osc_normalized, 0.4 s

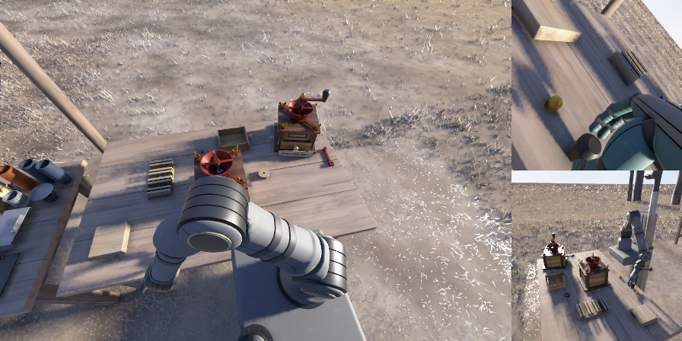R 222 391 815, 0 0 -100, 97 26 0, 36, tips 13 17 104, 17 64 105, 3 66 105. Base. Head -11 54. Camera 10 146 1525, 57 -12 -81, -20 -98 0

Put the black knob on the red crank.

[0.001, 0.001, -0.012, 0.000, 0.000, 0.000, 0.14, -0.001, 0.026, 0.000, 0.000, -0.026, 0.000, 0.000, -0.020, 0.000, 0.000, 0.000, 0.000, 0.000, 0.000]
